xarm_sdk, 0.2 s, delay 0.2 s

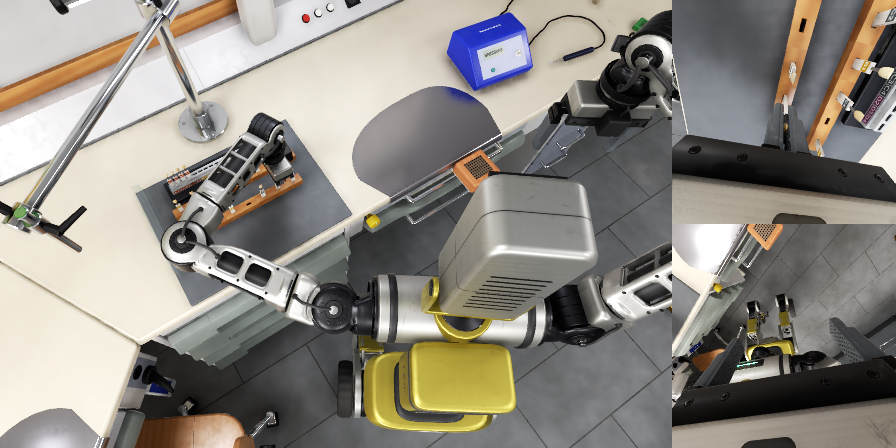R 295 -172 427, 0 0 -100, 0 -100 0, 110. L 409 379 67, 0 0 -100, 83 56 0, 4. Base. Camera -135 212 1033, 40 1 -92, 3 -100 0
right.set_servo_cartesian([295.1, -171.8, 426.7, -180.0, 0.0, 0.0])
right.set_gripper_position(850)
left.set_servo_cartesian([409.3, 379.0, 67.2, 179.9, 0.0, 123.9])
left.set_gripper_position(30)
base.move(0.0, 0.0, 0.0)

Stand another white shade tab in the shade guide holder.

right.set_servo_cartesian([295.0, -171.9, 426.7, -180.0, 0.0, 0.0])
left.set_servo_cartesian([413.6, 420.3, 128.7, 180.0, 0.0, 123.9])
left.set_gripper_position(0)
base.move(0.0, -0.1, 0.0)
